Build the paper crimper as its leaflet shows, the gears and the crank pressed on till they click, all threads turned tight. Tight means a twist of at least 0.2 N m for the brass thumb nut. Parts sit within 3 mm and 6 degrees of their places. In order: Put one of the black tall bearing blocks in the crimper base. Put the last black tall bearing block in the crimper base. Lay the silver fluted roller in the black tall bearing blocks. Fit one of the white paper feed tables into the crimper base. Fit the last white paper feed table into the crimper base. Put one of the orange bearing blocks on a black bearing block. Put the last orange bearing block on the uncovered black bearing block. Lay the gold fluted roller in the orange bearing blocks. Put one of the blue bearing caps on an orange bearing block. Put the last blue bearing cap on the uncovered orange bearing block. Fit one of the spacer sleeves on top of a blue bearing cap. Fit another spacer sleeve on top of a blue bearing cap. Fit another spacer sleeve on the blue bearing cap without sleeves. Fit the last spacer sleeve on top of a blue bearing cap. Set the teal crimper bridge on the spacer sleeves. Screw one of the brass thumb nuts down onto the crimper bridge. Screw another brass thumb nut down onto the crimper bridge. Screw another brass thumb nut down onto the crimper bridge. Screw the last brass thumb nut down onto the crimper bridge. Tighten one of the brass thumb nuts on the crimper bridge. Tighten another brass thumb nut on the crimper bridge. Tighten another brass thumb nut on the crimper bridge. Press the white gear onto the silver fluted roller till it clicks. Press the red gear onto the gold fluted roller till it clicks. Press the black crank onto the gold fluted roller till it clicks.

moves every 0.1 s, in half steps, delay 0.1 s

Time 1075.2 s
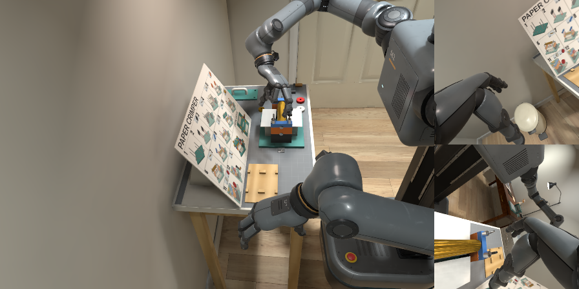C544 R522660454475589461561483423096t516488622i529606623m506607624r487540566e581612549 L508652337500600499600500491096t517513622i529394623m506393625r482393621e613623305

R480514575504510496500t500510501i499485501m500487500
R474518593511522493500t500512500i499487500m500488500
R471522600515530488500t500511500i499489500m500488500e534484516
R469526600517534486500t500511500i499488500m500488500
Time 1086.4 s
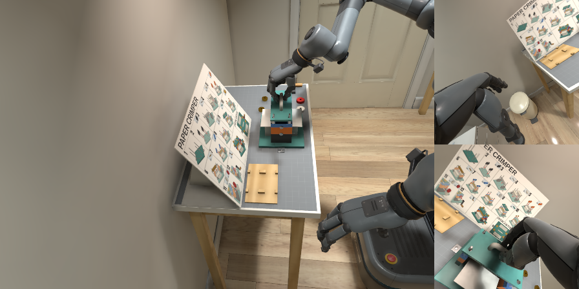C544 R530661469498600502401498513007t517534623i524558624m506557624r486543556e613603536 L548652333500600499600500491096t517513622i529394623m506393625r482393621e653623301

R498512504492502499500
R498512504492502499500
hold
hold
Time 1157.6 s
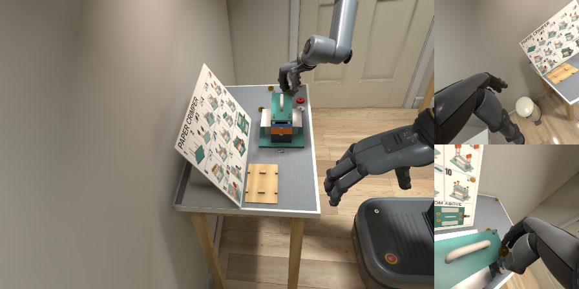C544 R540666485500600500452500588029t517523623i525568624m506571625r487542558e600571524 L548611333500600499600500491096t517513622i529394623m506393625r482393621e653583301

R496498498t500500501i500502501m500501500
R496480498r500500504
R498454500i500498500 L502500500
R502442500e513466511
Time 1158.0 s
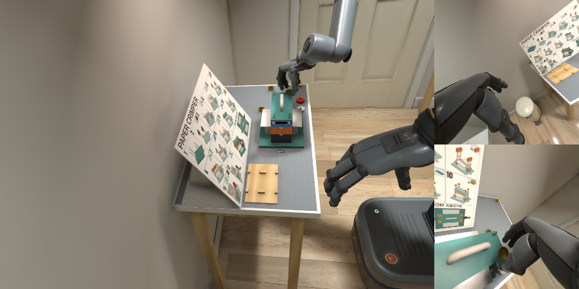C544 R539663484499600500452500588035t517521624i526573625m506573625r487540565e600570524 L548612333500600499600500491096t517513622i529394623m506393625r482393621e653583301

R502446500r500500501e511466505
R500462502 L500500502
hold
L498500500
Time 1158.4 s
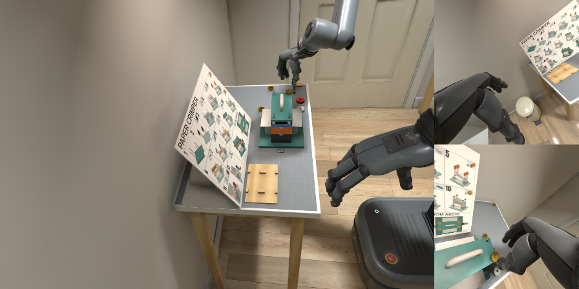C544 R540653484499600500452499587034t517521624i526572625m506573625r487540567e603564526 L548612333500600499600500491096t517513622i529394623m506393625r482393621e653583301

R500502500
hold
B505500500
B517500500
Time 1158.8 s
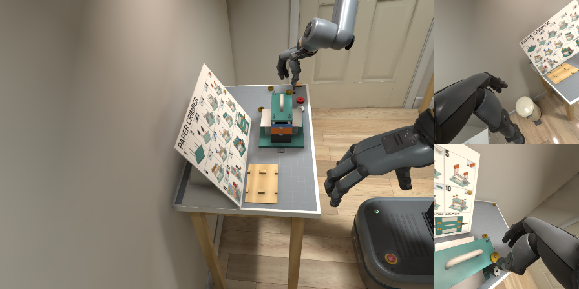C544 R540654484499600500451500587034t517521624i526572625m506573625r487540567e603564526 L548612333500600499600500491096t517513622i529394623m506393625r482393621e653583301

B527500500
B526500500
R490506501 B514500500
hold
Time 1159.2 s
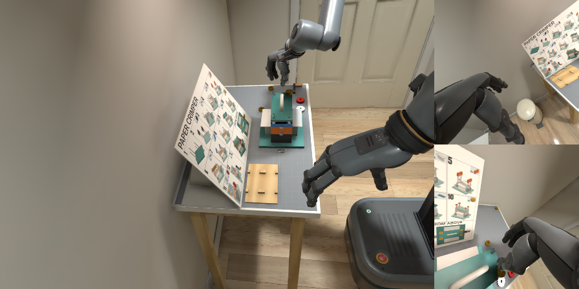C544 R529655486500600500451500587034t517521624i526572625m506573625r487540567e594564527 L537612334501600499600499491096t517513622i529394623m506393625r482393621e644583302

hold
hold
hold
hold
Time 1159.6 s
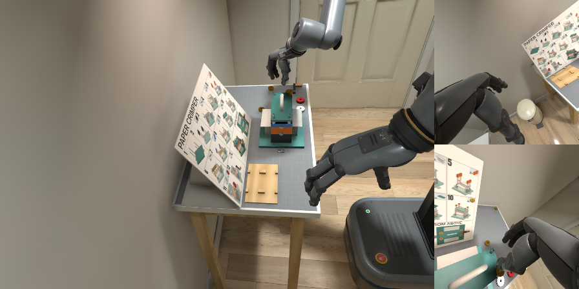C544 R532652485499600500451499587034t517521624i526572625m506573625r487540567e593564527 L540611333499600500600501491096t517513622i529394623m506393625r482393621e644583302

hold
hold
hold
hold
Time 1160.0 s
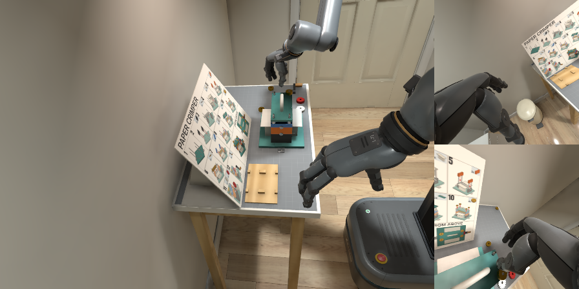C544 R530654485500600500451500587034t517521624i526572625m506573625r487541567e593564527 L538612334500600499600500491096t517513622i529394623m506393625r482393621e643583302

R504508514500486500500
R497524530500470500500
R497534545500456500500
R500534552500450500500
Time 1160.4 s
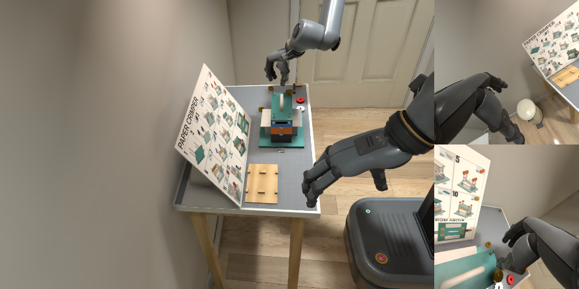C544 R530657489500600500439499579034t517521624i526572625m506573625r487540567e596564530 L538612333500600500600500491096t517513622i529394623m506393625r482393621e644583302

R504534556500446500500e552504553
R504536554500446502500e552504547
R502536552500446502500e551508543
R500538554500446500500e551512541
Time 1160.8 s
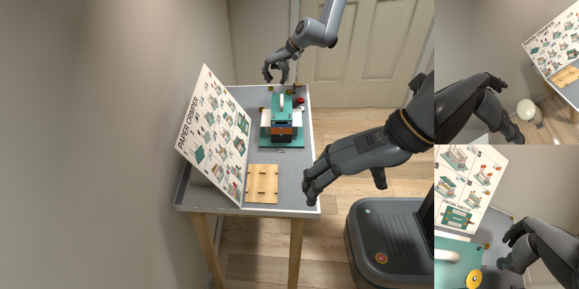C544 R530664501499600501413499549034t517521624i526572625m506573625r487540567e606566540 L539611334500600499600500491096t517513622i529394623m506393625r482393621e643583302

R498538557498444500500e546512533
R502538556498444500500e539512526
R502536554498446502500e531518521
R500534554498446502500
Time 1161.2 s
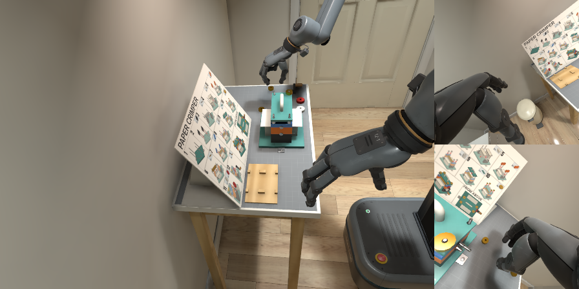C544 R530673513499600500401499510034t517521624i526572625m506573625r487541567e615568547 L538612334500600499600500491096t517513622i529394623m506393625r482393621e643583302

R500536554500446500500
R500538556500446500500
R500536556498446502500
R502536556498446502500
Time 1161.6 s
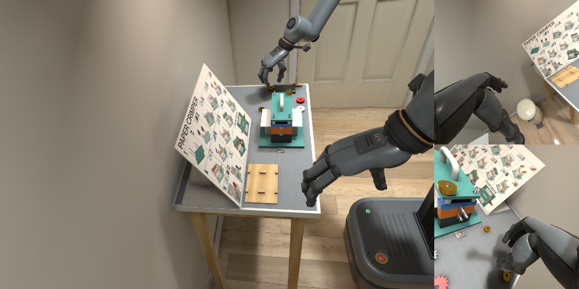C544 R531682526499600500406499465034t517521624i526572625m506573625r487541567e619576550 L538612333500600499600500491096t517513622i529394623m506393625r482393621e644583302

R502536554500448500500
R501534548500450500500
R500528538498458500500
R499520526498470500500
